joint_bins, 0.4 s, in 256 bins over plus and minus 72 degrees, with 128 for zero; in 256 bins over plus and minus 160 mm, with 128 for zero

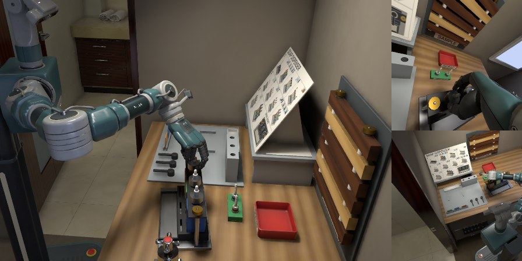R joints 112 64 -108 112 62 -91 95, 537 -313 157, 1 1 -100, 67 -75 0, 31, tips 19 27 124, 25 72 125, 6 73 125, -10 42 56, -22 41 52. Torso joints 656. Base. Camera 357 -1204 750, 18 86 -47, 98 -19 2

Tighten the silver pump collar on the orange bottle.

128 127 128 127 129 127 129 99 128 124 128 128 131 128 128 130 128 128 128 128 128 128 128 128 128 128 128
